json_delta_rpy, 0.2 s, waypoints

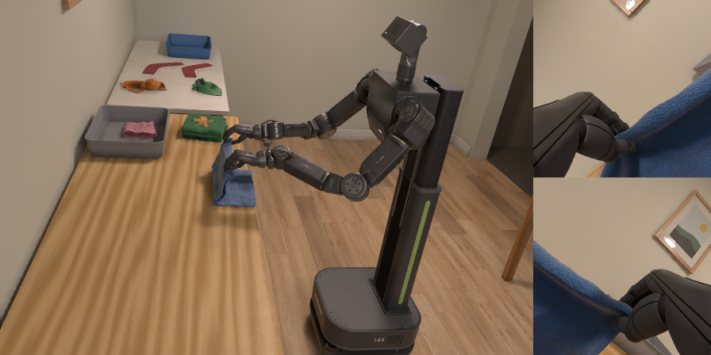R 681 -150 137, 71 -1 -71, 71 -1 71, 1, tips 12 34 103, 16 49 105, 3 48 104, -10 43 102, -23 45 91. L 696 84 138, 71 -1 -71, -71 1 -71, 0, tips 13 -31 105, 18 -43 106, 1 -42 107, -11 -38 102, -24 -40 92. Base. Camera 847 1742 964, -16 -88 -46, -99 13 10

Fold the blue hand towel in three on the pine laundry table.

{"right": {"position": {"x": 8.9, "y": 0.1, "z": 6.0}, "rotation": {"roll": -0.2, "pitch": 0.5, "yaw": 0.3}, "grip": 0.00, "thumb": {"thumb_x": 4.7, "thumb_y": 25.4, "thumb_z": -13.8}, "index": {"index_x": 0.9, "index_y": -16.9, "index_z": -6.9}, "middle": {"middle_x": 0.4, "middle_y": -5.0, "middle_z": -2.1}, "ring": {"ring_x": 0.0, "ring_y": 0.4, "ring_z": 0.0}}, "left": {"position": {"x": 8.9, "y": 0.1, "z": 6.0}, "rotation": {"roll": 0.3, "pitch": 0.3, "yaw": 0.0}, "thumb": {"thumb_x": 4.9, "thumb_y": -33.8, "thumb_z": -18.3}, "index": {"index_x": -2.8, "index_y": 20.2, "index_z": -10.3}, "middle": {"middle_x": 2.9, "middle_y": 11.2, "middle_z": -6.6}, "ring": {"ring_x": 0.1, "ring_y": -0.2, "ring_z": 0.1}, "little": {"little_x": 0.1, "little_y": -0.8, "little_z": 0.0}}, "base": {"forward": 0.5, "left": 0.0, "turn_left": 0.0}}
